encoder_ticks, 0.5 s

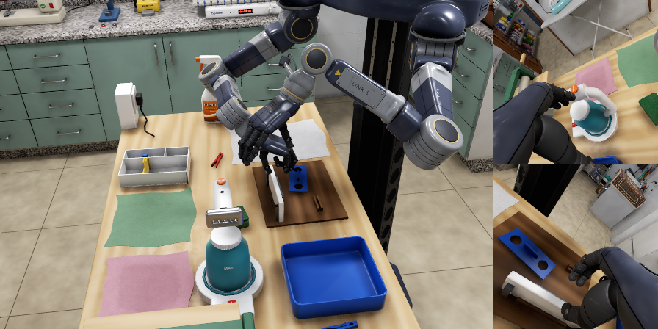R joints 39 57 -86 92 96 -93 -87, 338 -78 128, -3 2 -100, -76 64 4, 33, tips 15 23 124, 23 71 125, 6 71 125, -10 41 66, -22 39 60. L joints 24 77 -62 99 55 -90 37, 510 31 325, 0 1 -100, -90 43 0, 96, tips 15 12 123, 21 -106 124, 4 -106 125, -13 -107 122, -28 -104 102. Torso joints 701. Base. Camera 1226 650 936, -59 -57 -57, -67 74 -4
2496,2696,1071,3096,3142,985,1060,33,15,23,124,23,71,125,6,71,125,-10,41,66,-22,39,60,2317,2922,1342,3171,2675,1019,2465,96,15,12,123,21,-106,124,4,-106,125,-13,-107,122,-28,-104,102,701,0,0,2048

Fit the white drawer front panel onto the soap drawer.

2492,2697,1073,3090,3143,985,1057,33,15,23,124,23,71,125,6,71,125,-10,41,65,-21,39,60,2316,2921,1341,3165,2674,1021,2461,96,15,12,123,21,-106,124,4,-106,125,-13,-107,122,-28,-104,102,701,0,0,2048
